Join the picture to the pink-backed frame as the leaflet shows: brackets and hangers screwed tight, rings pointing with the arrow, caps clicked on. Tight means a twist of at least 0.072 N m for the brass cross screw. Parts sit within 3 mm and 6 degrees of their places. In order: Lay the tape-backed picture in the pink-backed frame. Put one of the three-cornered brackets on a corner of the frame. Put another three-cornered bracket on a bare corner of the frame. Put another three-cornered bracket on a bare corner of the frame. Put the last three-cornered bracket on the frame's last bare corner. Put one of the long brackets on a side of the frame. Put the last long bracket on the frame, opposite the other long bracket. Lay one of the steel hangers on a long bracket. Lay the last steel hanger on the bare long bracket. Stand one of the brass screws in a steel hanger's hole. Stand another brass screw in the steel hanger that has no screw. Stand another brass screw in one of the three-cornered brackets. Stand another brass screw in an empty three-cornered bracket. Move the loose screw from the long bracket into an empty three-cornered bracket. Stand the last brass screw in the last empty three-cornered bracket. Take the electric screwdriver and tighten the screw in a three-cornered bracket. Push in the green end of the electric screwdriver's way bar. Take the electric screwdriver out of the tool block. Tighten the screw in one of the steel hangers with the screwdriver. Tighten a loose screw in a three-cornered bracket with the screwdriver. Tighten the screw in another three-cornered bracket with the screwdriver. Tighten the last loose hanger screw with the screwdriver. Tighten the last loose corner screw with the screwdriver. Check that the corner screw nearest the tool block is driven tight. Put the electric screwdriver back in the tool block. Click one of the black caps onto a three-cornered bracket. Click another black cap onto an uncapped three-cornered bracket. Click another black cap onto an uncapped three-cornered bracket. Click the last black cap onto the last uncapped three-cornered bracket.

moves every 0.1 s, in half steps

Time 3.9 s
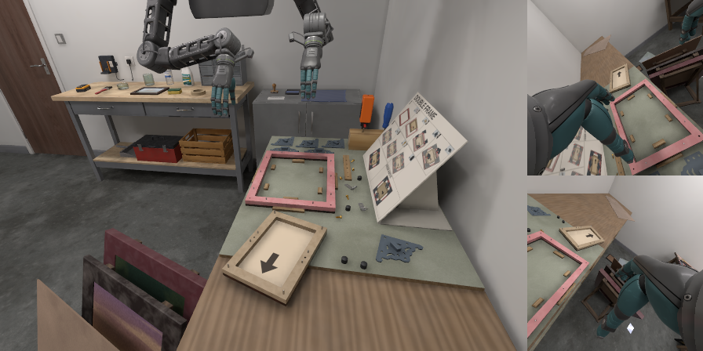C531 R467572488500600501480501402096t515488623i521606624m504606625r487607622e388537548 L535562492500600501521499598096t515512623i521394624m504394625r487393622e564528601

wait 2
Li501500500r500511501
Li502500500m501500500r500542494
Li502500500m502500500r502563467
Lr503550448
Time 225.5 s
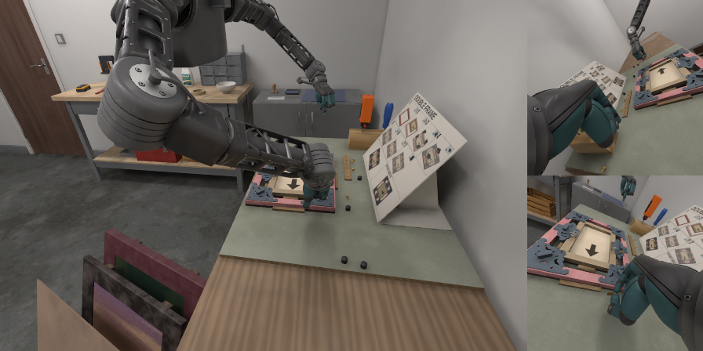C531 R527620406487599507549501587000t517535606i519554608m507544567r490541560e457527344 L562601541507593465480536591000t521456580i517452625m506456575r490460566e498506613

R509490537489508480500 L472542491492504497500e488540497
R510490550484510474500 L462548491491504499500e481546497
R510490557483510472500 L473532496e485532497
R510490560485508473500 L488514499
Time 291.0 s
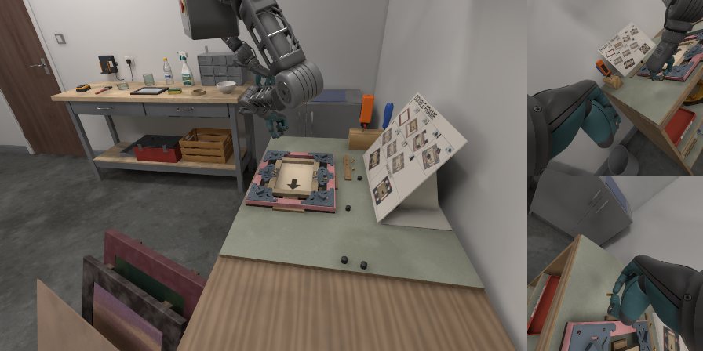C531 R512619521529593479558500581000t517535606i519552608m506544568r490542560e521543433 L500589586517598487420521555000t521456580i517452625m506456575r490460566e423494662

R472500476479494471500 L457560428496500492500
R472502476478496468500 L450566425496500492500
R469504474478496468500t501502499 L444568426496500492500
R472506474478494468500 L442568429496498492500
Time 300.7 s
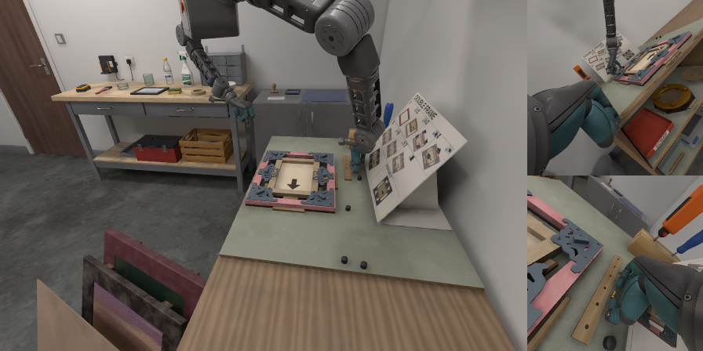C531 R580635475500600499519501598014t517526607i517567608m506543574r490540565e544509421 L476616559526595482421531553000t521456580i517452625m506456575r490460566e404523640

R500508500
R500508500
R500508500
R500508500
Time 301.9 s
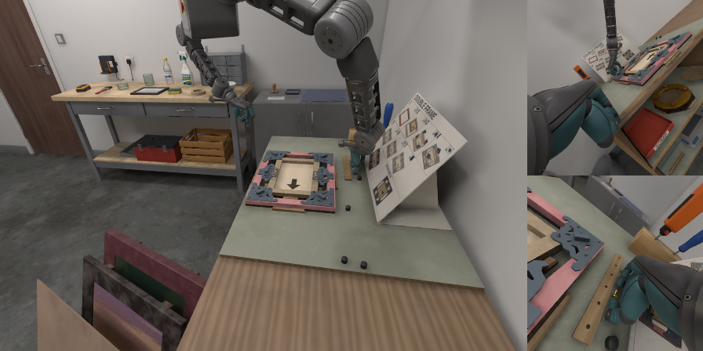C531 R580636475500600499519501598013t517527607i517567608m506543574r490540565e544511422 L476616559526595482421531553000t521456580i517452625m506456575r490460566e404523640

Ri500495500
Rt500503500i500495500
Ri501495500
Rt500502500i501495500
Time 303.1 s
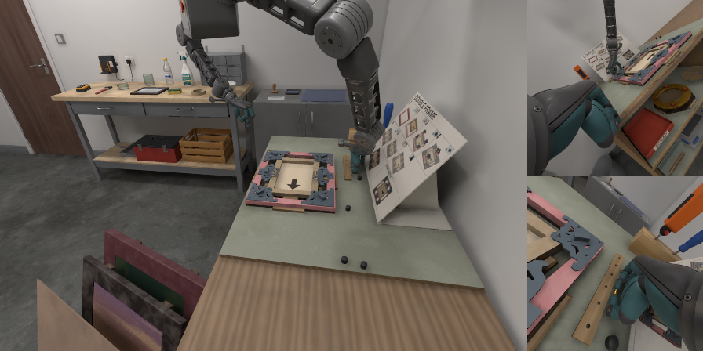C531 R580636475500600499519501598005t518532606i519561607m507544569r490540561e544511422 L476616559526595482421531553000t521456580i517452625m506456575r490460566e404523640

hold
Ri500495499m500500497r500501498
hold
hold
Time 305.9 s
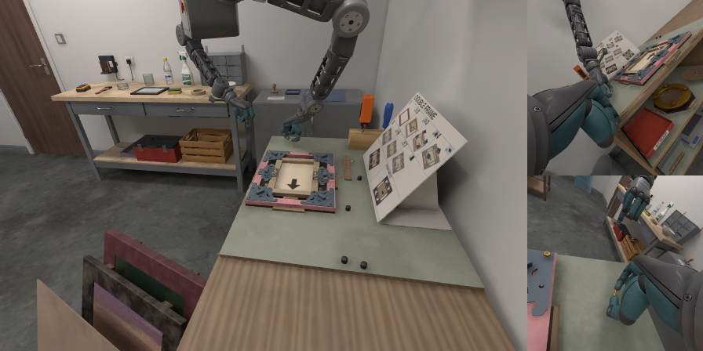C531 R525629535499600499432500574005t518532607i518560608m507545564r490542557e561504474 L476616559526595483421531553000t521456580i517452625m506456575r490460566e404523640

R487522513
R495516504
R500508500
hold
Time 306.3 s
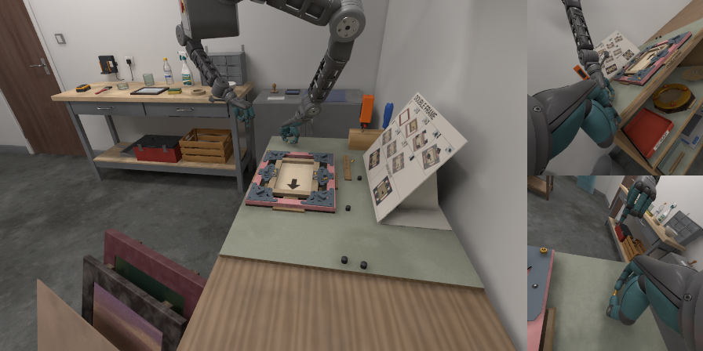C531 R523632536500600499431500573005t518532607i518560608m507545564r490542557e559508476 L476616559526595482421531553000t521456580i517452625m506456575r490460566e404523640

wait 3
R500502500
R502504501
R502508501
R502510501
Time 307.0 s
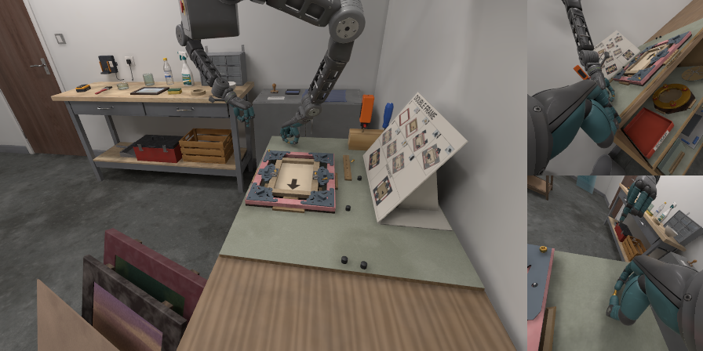C531 R524633536500600499432500573005t518532607i518560608m507544564r490542557e559509476 L476616559526595482421531553000t521456580i517452625m506456575r490460566e404523640

R501510498
R501510498
R500510500
R497510501
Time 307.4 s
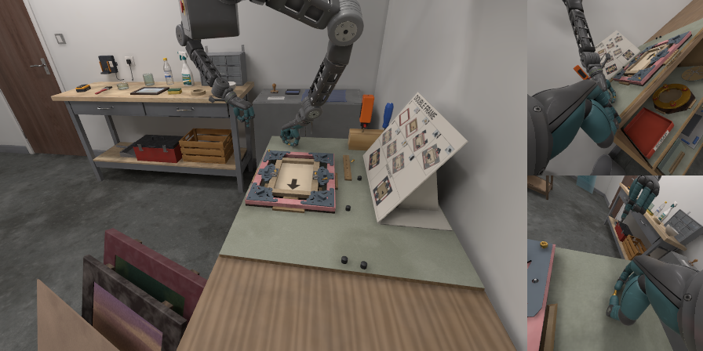C531 R524635535499600499432500573005t518532607i518560608m507544564r490542557e558511476 L476616559526595482421531553000t521456580i517452625m506456575r490460566e404523640

R499510502
R500508500
R500498500
R501498498
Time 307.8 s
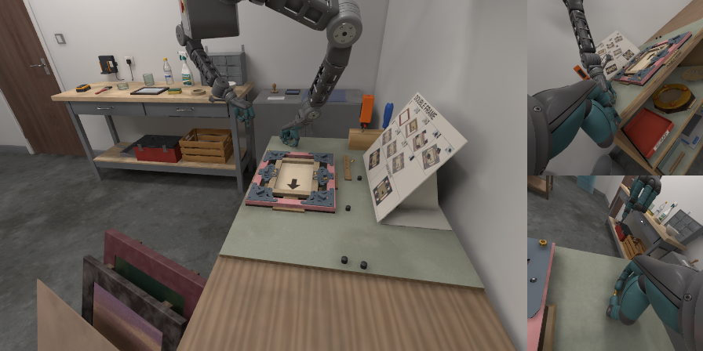C531 R523636536499600499431500573005t518532606i518560608m507544564r490542557e558511476 L476616559526595482421531553000t521456580i517452625m506456575r490460566e404523640

hold
hold
hold
hold
Ri500497499
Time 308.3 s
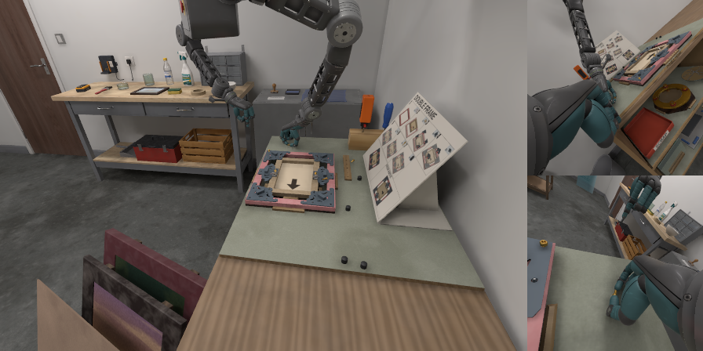C531 R524636536500600499431500573005t518532606i518560608m507545564r490542557e558511476 L476616559526595482421531553000t521456580i517452625m506456575r490460566e404523640

Rt500501500i500499500
Rt500498500i500502500
Rt500496501i500504500
Rt500493501i499508500m500500501r500500501
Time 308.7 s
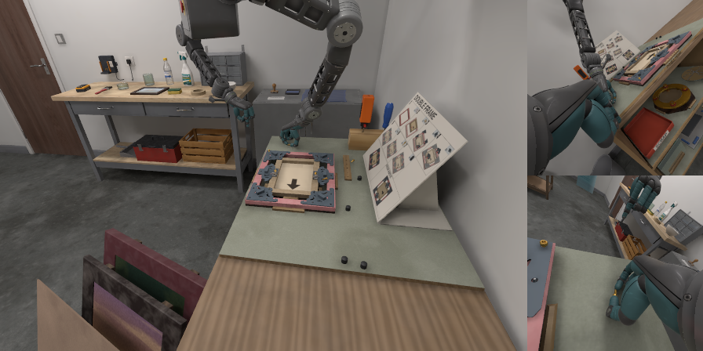C531 R524636535500600499431500573008t518530607i518562608m507545564r490542557e558511476 L476616559526595482421531553000t521456580i517452625m506456575r490460566e404523640

Rm500499505r500499504
Rt499497499m500500506r500498506
Rm500500506r500499505
Rm500500505r500499504
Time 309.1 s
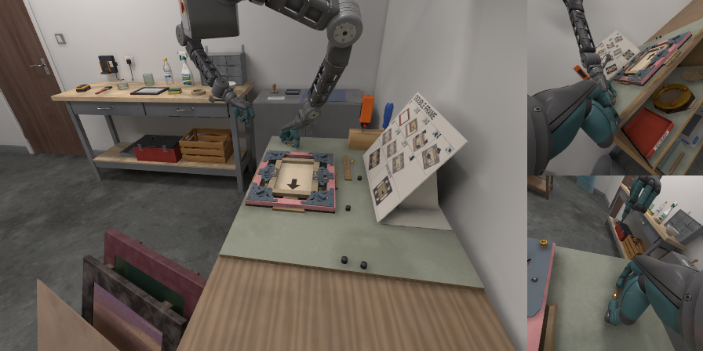C531 R524636535500600499431500573016t517525606i517568608m507544571r490541563e558511476 L476616559526595482421531553000t521456580i517452625m506456575r490460566e404523640

hold
Rr500500502
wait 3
R500498500
R500490500500504500500m500500501
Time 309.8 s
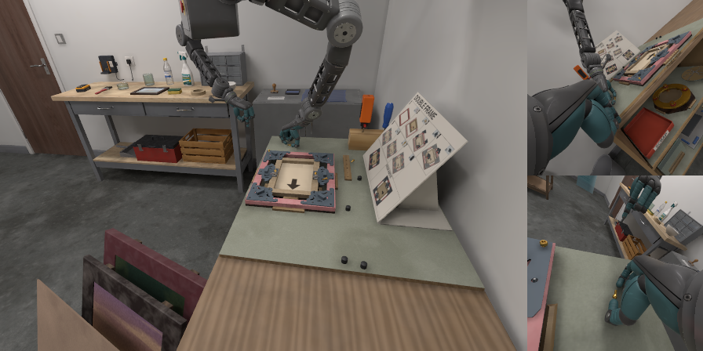C531 R524636536500600499431500573016t517525606i517568608m507544574r490540566e558511476 L476616559526595482421531553000t521456580i517452625m506456575r490460566e404523640

R501484498499508502500
R504484498497518505500
R504490498496526507500
R501496498496532507500
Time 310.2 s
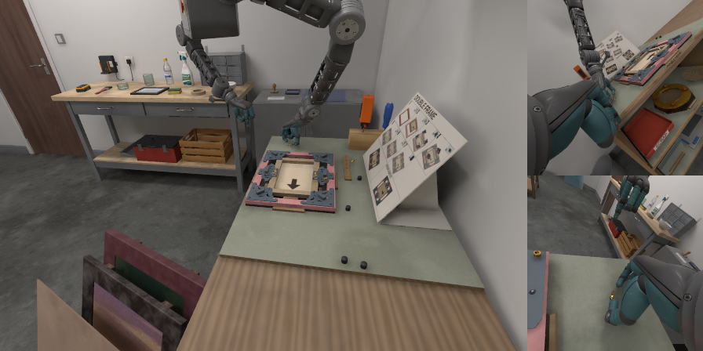C531 R524633535497600498440500580016t517525606i517568608m506544575r490540566e559509474 L476616559526595482421531553000t521456580i517452625m506456575r490460566e404523640

R502498497494536508500
R502500497494538508500
R504500498496538509500
R504500498496538509500
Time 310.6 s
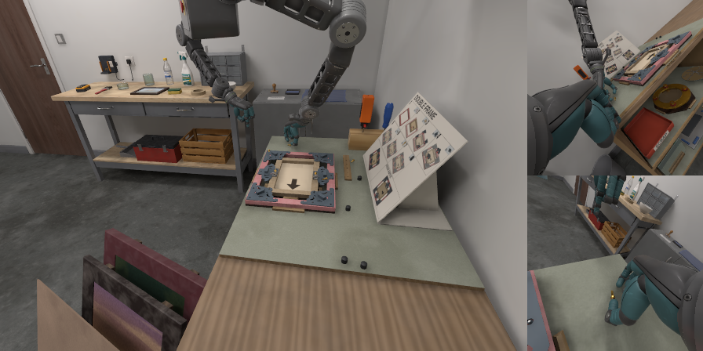C531 R524633535490599496464500593016t517525606i517568608m506544575r490540566e559511468 L476616559526595482421531553000t521456580i517452625m506456575r490460566e404523640

R505500496497538508500
R505500496499538509500
R503500495500536510500
R503500495500536510500
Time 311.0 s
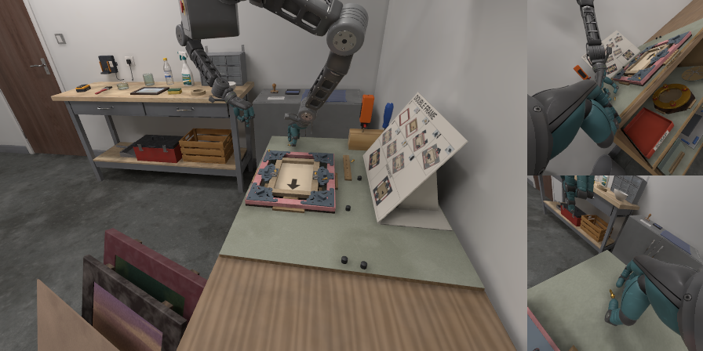C531 R525633534482598498490500600016t517525606i517568608m506544575r490540566e556515458 L476616559526595482421531553000t521456580i517452625m506456575r490460566e404523640

R502500497500536510500
R502500497500538510500
R503500495500538510500
R504502493502538508500
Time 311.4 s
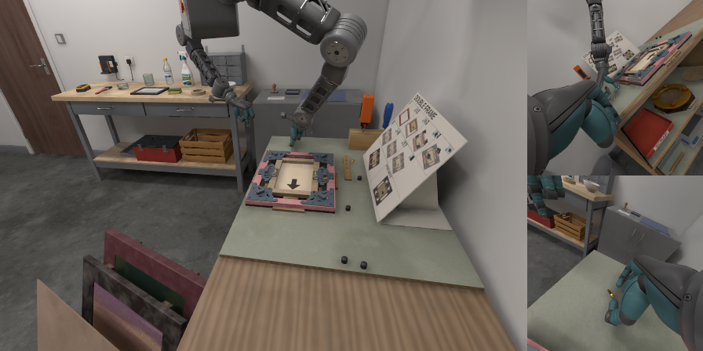C531 R525633533475597503517501599016t517525606i517568608m506544575r490540566e551521448 L476616559526595482421531553000t521456580i517452625m506456575r490460566e404523640

R503502495503538509500
R503502495504536508500
R503500495504536508500e455532452
R503500495504538508500
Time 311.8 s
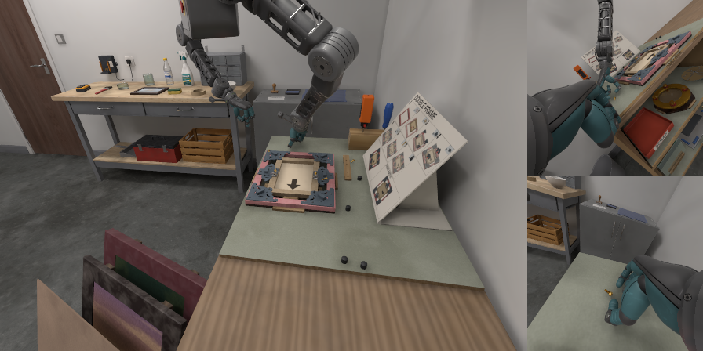C531 R526633533471595513542501591016t517525606i517568608m506544575r490540566e542528437 L476616559526595482421531553000t521456580i517452625m506456575r490460566e404523640

R503500495506538509500
R502502494506538509500
R502502494505536506500
R502500494504530505500
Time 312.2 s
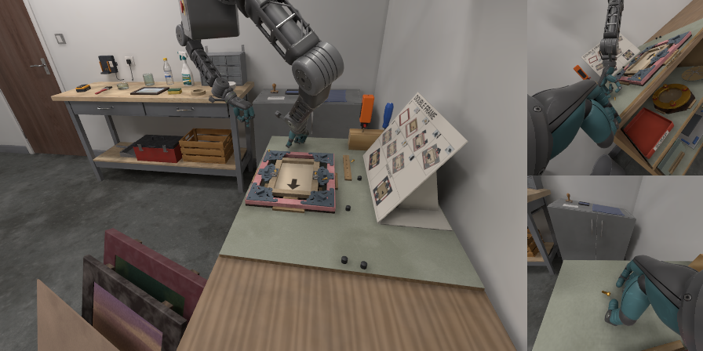C531 R526633532470593524565501576016t517525606i517568608m506544575r490540566e531534429 L476616559526595482421531553000t521456580i517452625m506456575r490460566e404523640

R502500494505522503500
R502500497503512502500
hold
hold
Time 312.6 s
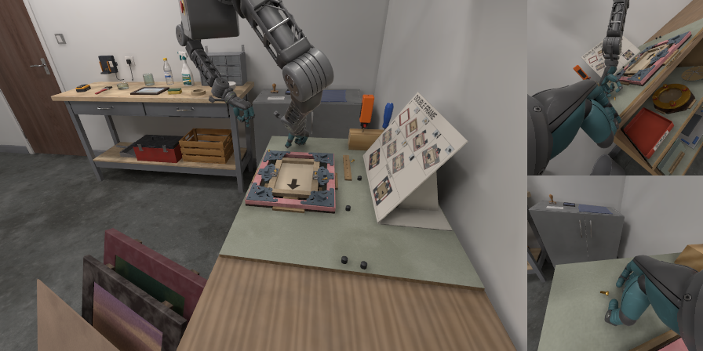C531 R526633531471591529572501569016t517525606i517568608m506544575r490540566e526536427 L476616559526595482421531553000t521456580i517452625m506456575r490460566e404523640

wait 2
Rt500502500i500499499
R498500503t500503500i500497499m500500498r500500499
R496502507i500498500m499500500r501500500
R494502508500498500500i500498499m500500499
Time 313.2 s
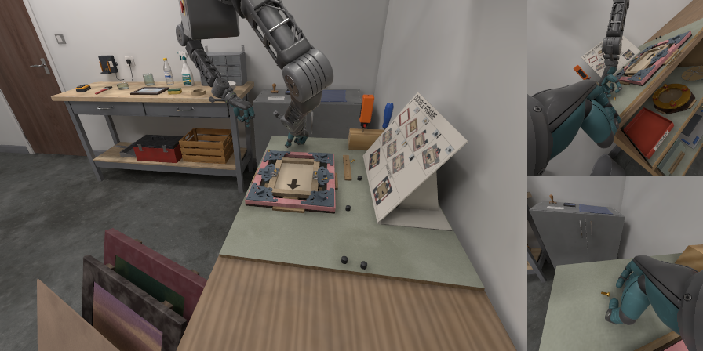C531 R526633532471591529572501569012t517527606i517566607m506544573r490541565e526537427 L476616559526595482421531553000t521456580i517452625m506456575r490460566e404523640

R494502508i500500501m500500501r500500501
R493502507500498500500i500498499m500500499r500500499
R493504507500498500500t500499500i500500501m500500501r499500500
R493504507t501502499i501497499m500500499r500500499
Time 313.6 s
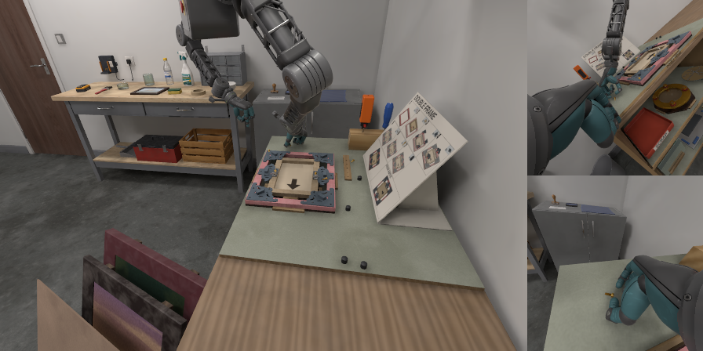C531 R524634534471591528571501570011t517528606i517566607m506544573r490540565e526538428 L476616559526595482421531553000t521456580i517452625m506456575r490460566e404523640

R496504507500498500500t501500500i500500501m500500501r500500501
R495504504t500503499i500497499m500500499r500500499
R499506502t500500501i499500500m500500501r500500501e503500507
R500508500e501502506
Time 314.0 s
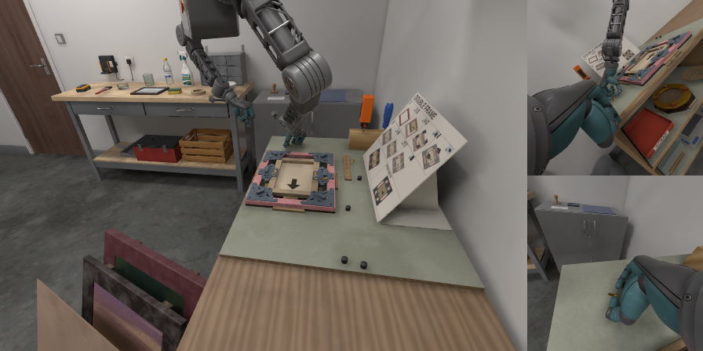C531 R523635535471591528571501571009t517530606i518564607m506543573r490540565e526538430 L476616559526595482421531553000t521456580i517452625m506456575r490460566e404523640

R500508500e499504504
R500508500e496504502
R500508500e496504502
R500508500e496504502
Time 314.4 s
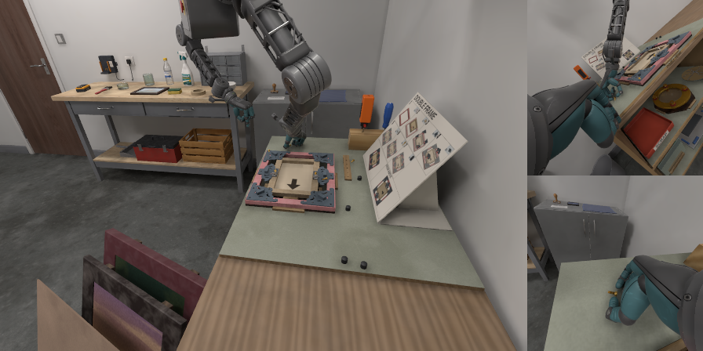C531 R524636535471591528571501571010t518529607i518565607m506543574r490540566e526539430 L476616559526595482421531553000t521456580i517452625m506456575r490460566e404523640

R500500500
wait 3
Rt500501500
hold
Rt500505500i501495501
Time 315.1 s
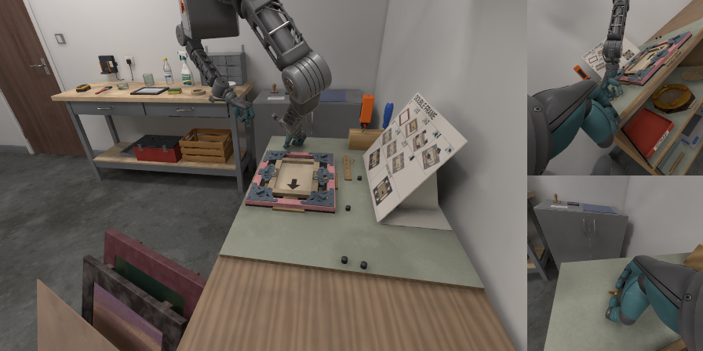C531 R524636535471591528571501571010t518529607i518565607m506543574r490540566e526539430 L476616559526595482421531553000t521456580i517452625m506456575r490460566e404523640

hold
Ri501495500
Rt500502500i500494500
Ri500494500
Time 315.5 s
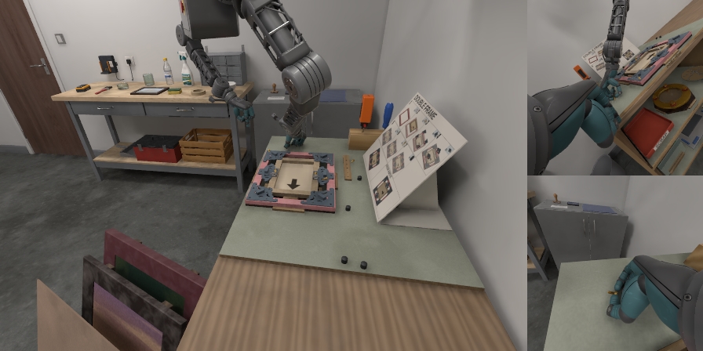C531 R524636535471591528571501571002t518534607i518559608m506543574r490540566e526539430 L476616559526595482421531553000t521456580i517452625m506456575r490460566e404523640

Rt500502500i501495500
Rt500503500i501494499
R497502501t500499499i500499499
Rt500501498i500497498m500500499r500500498
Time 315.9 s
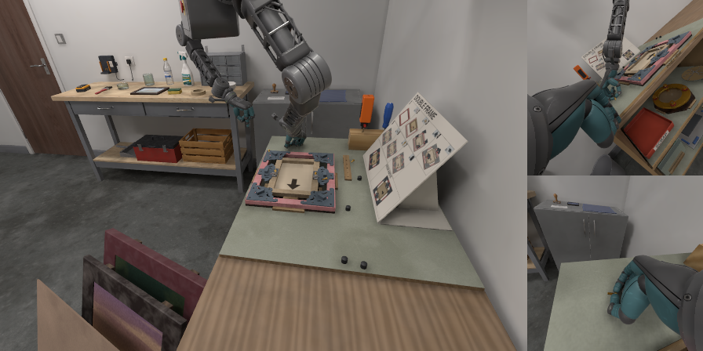C531 R524636535471591528571501571000t518535607i519554609m506543574r490540566e526539430 L476616559526595482421531553000t521456580i517452625m506456575r490460566e404523640

Rt500502498m500500497r500500497
R500502500t501504498i501496498
R500502500m500500497r500500497
Rm500500497r500500497
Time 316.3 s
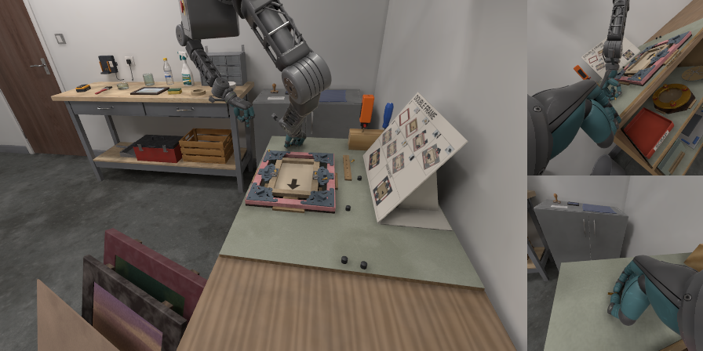C531 R524636535471591528571501571000t518535605i519554607m506544571r490541563e526539430 L476616559526595482421531553000t521456580i517452625m506456575r490460566e404523640

R497504501m500500497
Rm500500497r500500497
R498502499t500503500m500500497
hold
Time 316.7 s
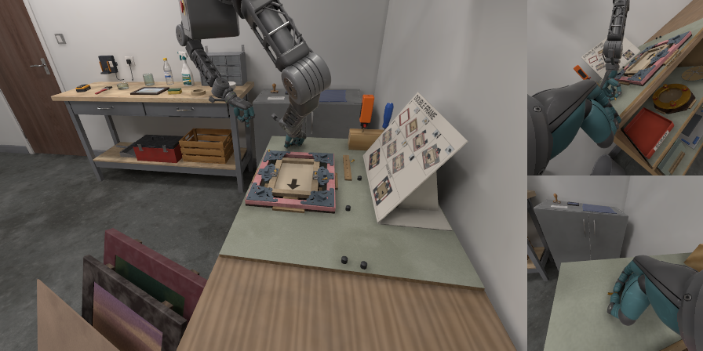C531 R524636535471591528571501571000t518535605i519554607m506544567r490541559e526539430 L476616559526595482421531553000t521456580i517452625m506456575r490460566e404523640

Rm500501498r500501498
hold
hold
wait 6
R497498501
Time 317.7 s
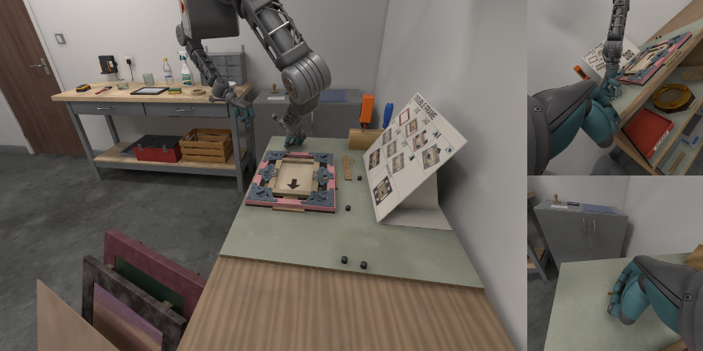C531 R524636535471591528571501571000t518535606i519554607m506545565r490542557e526539430 L476616559526595482421531553000t521456580i517452625m506456575r490460566e404523640

R498490499
R503478495
R512468489499500497500 L501496496
R521460469494498491500 L506482480
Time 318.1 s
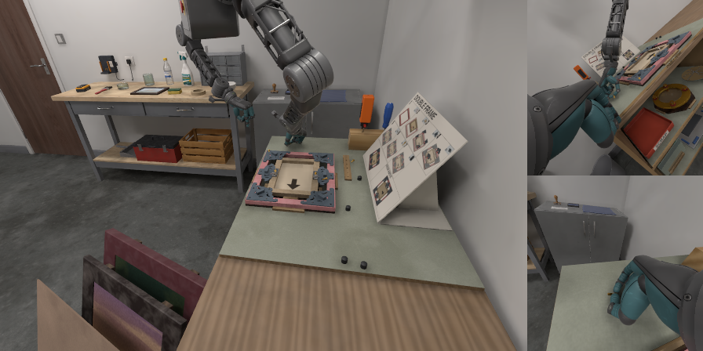C531 R524632534471592528571501571000t518535606i519554608m506545565r490542557e527537428 L476615559526595483421531553000t521456580i517452625m506456575r490460566e404523640

R526456448489496488500 L514468459498500499500
R533458423482496483500 L522464433
R533466409477494477500e512438447 L530466414499500497500
R530474399475494473500e502442448 L531472400498500496500
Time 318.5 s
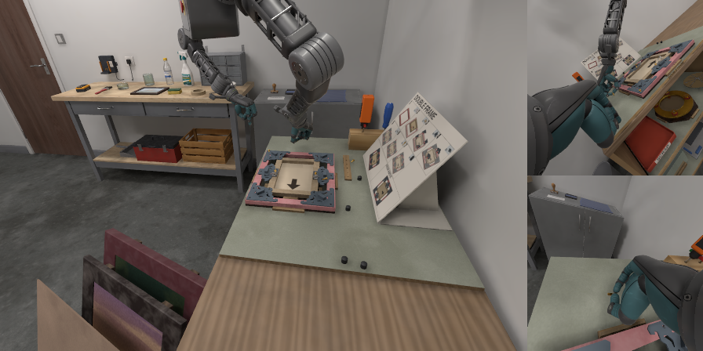C531 R531624519482597516568501573000t518535606i519554608m506545565r490542557e530526418 L480609546527595482421532553000t521456580i517452625m506456575r490460566e406529636

R528480398475494473500e490448447 L532480396
R523486395475494473500e482452449 L532486396497500498500
R521488394476492472500e478452451 L534490397498500496500
R521492394476494472500e475454454 L532494396498500496500
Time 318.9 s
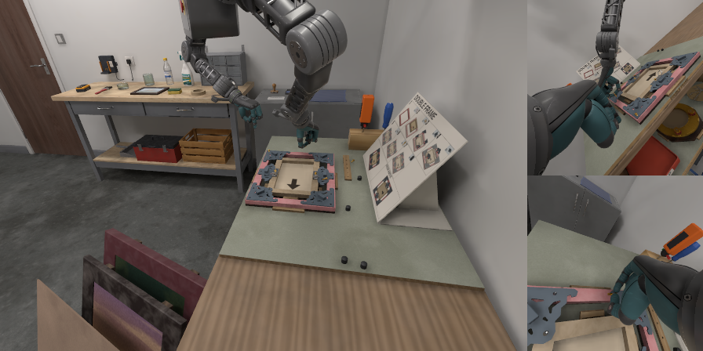C531 R537621496502600498565500576000t518535606i519554608m506545565r490542557e527515408 L487606525529594480422535552000t521456580i517452625m506456575r490460566e411543623

R520494393476494472500e472458459 L533496394
R520496393476494472500e471462464 L535498395497500498500
R518498391479494471500e472462466 L535502395497500498500
R517500393479494471500 L531508398498502496500
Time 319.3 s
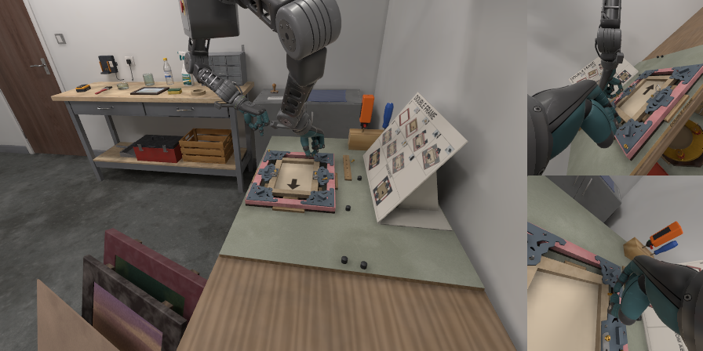C531 R542619474523596482562500579000t518535606i519554608m506545565r490542557e521507400 L494606503531593479423537551000t521456580i517452625m506456575r490460566e417554604

R516500390477494470500 L531510400498502496500e533528412
R515502392477494470500 L526516416497500498500e531520422
R514504391479494471500 L521518434
R511506391480494469500 L510512463
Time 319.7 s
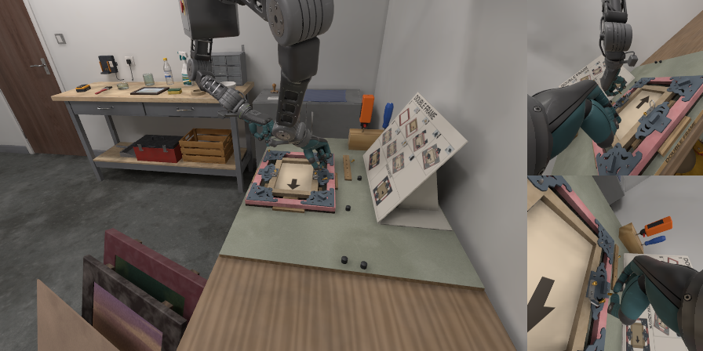C531 R546619450543585470558500582000t518535606i519554608m506545565r490542557e516501395 L499608485532592477424539551000t521456580i517452625m506456575r490460566e423558587

R510510389478494468500
R506512391480494469500
R503516393480494472500 L499500502
R496520406484496477500t501504498i500497499m500500499r500501500
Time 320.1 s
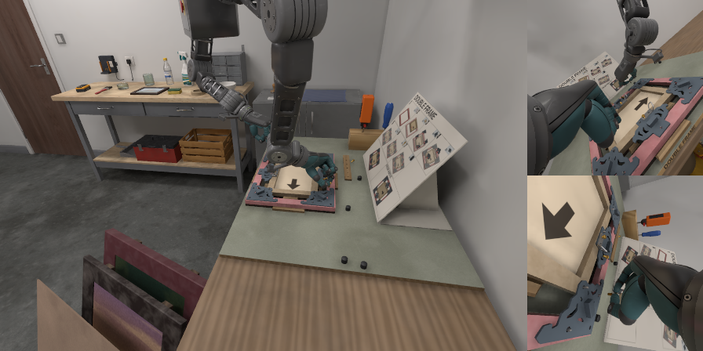C531 R548621427561569461554500584000t518535606i519554608m506545565r490542557e513501394 L500609483532592477423539551000t521456580i517452625m506456575r490460566e423558586

R493524425488498482500
R493522454493498488500
R494518477
R497510491
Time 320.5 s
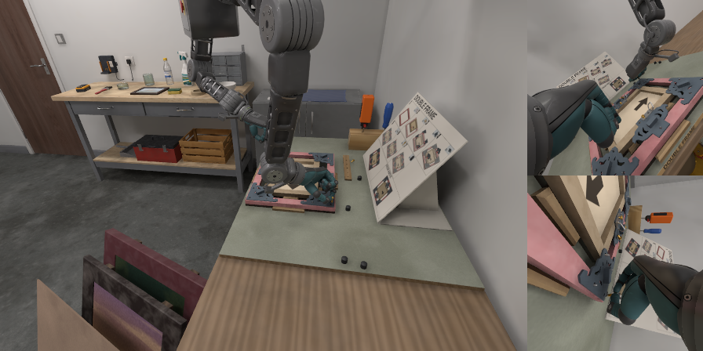C531 R547625416568561459552500585000t518536606i519554609m507545564r490542557e513506396 L500609483532592477423539551000t521456580i517452625m506456575r490460566e423558586

Ri501495498
Rt500502499i501496498m500500501
Rr500500501
Rm500500502r500499502
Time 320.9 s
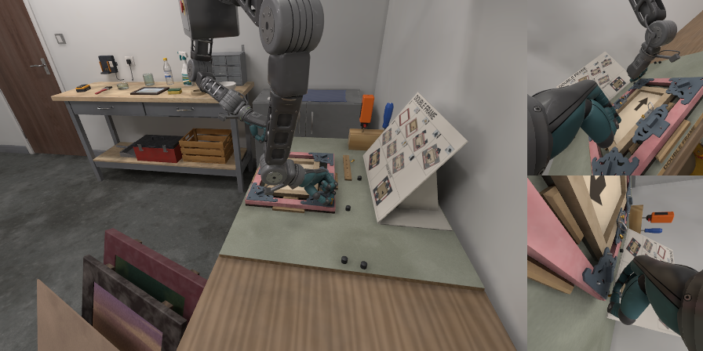C531 R547625415568561459552500585000t518536605i519554609m507545565r490542558e513507396 L500609483532592477423539551000t521456580i517452625m506456575r490460566e423558586

Rt500502500
hold
hold
R502502504496502509500
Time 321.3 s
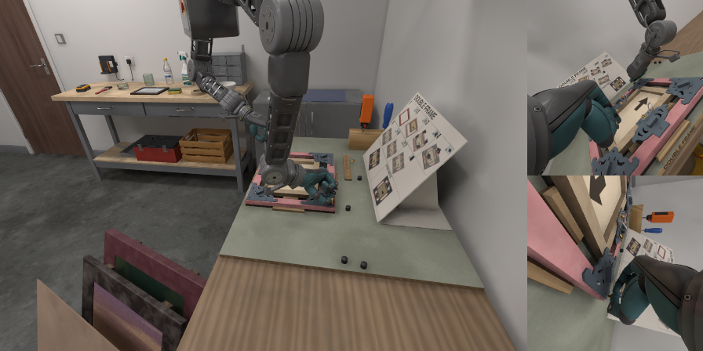C531 R547625415568561458552500585000t518536606i519554609m507545566r490541559e513507396 L500609483532592477423539551000t521456580i517452625m506456575r490460566e423558586

R504504505492502519500
R505502506491502528500t500503499i500496498
R504502505490504529500r500500499
R504504505493504524500t500503499i500497499r500501500
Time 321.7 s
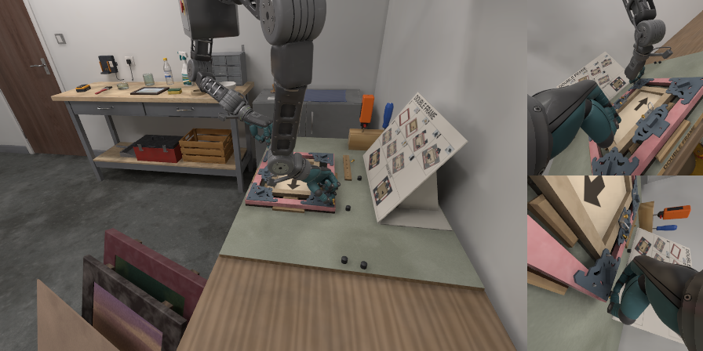C531 R547626416556568453553514584000t518536607i519553608m507545566r490541559e513501394 L500609483532592477423539551000t521456580i517452625m506456575r490460566e423558586

R502506504496502517500m500499501r500500501
R502504501
R500504500i501497498
Rt500502499i501497498m500500501
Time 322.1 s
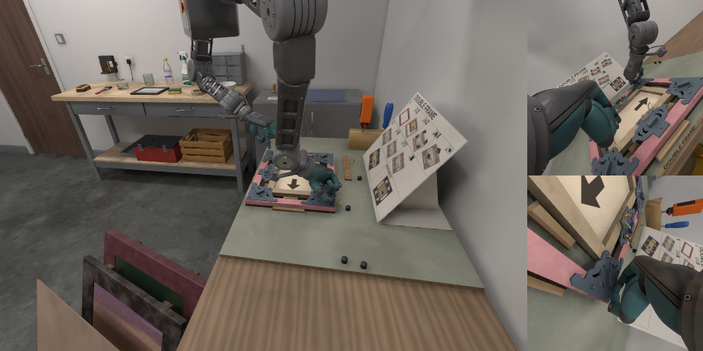C531 R547627417550571451553520583000t518538606i519551608m507544567r490542560e514500394 L500609483532592477423539551000t521456580i517452625m506456575r490460566e423558586

hold
hold
Rt500503499i500497499m500500499
Rr500500499
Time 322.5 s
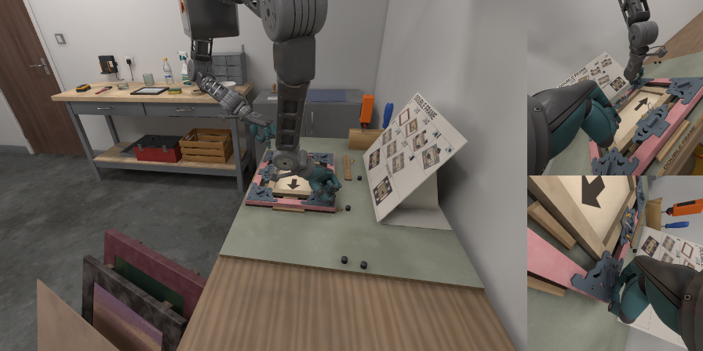C531 R547627417550571451553519583000t518538606i520550607m507544568r490542560e514500394 L500609483532592477423539551000t521456580i517452625m506456575r490460566e423558586

Rm500501498r500501498
Rt500502499i500499499
Rm499500500r500500501
Rm500499501
Rt500498500i500504500m500500502r500499503
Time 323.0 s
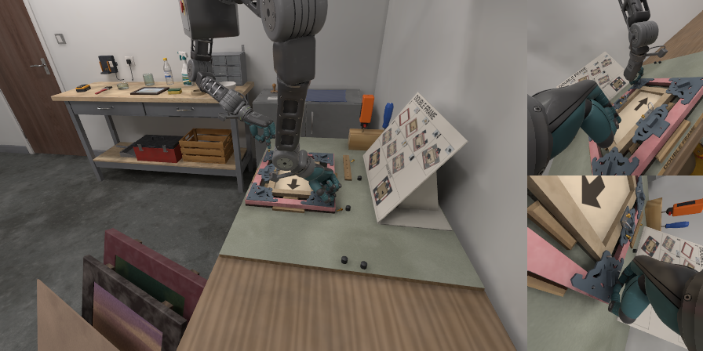C531 R547627417551571451553519583000t518539606i519550607m506544567r490542560e514500394 L500609483532592477423539551000t521456580i517452625m506456575r490460566e423558586

Rt500494501i499510500m500501504r500499505
Rt500491501i499513500m500500505r500499505
Rm500500504r500499504
Ri499505500
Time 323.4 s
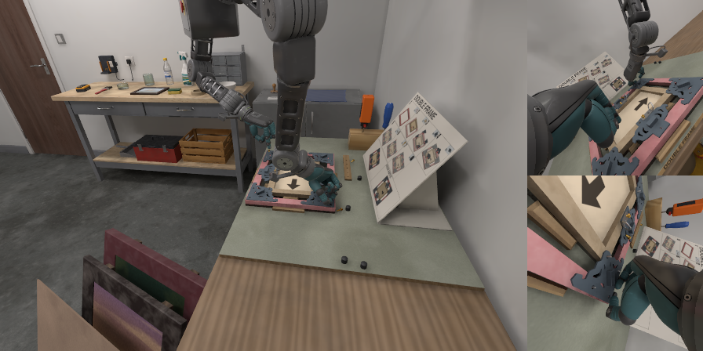C531 R547627417551571451553519583008t518530607i518563607m506544572r490540565e514500394 L500609483532592477423539551000t521456580i517452625m506456575r490460566e423558586

Rm500499503
Rm500499502
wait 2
R500498500
R500494500
R500488500
